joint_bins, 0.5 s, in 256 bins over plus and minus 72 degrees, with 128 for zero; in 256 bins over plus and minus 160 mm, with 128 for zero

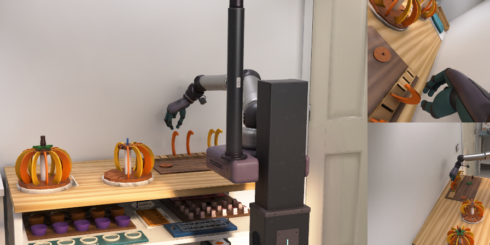R joints 19 74 57 37 -17 62 -96, 780 65 162, 34 -1 -94, 2 100 0, 14, tips 15 32 125, 23 61 125, 6 62 126, -10 40 66, -21 39 59. Torso joints 771. Base. Camera -1805 968 637, 93 -34 -17, -34 -94 0

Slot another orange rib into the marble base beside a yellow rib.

129 132 131 130 124 124 127 36 128 128 128 128 128 128 128 128 128 128 128 128 128 128 128 128 128 128 128
